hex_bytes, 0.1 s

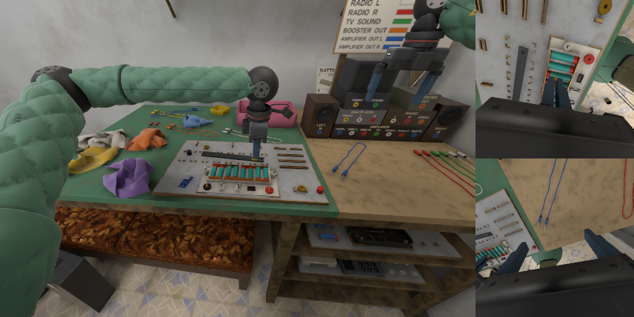R 436 144 500, 0 100 0, 98 0 -21, 110. L 58 311 469, 0 100 1, -8 1 -100, 5. Base. Camera 1231, 0 57 82, 100 0 0

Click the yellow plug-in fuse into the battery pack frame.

7FB7FF7FD8008008000007E58FF85D800800800FFF800800800
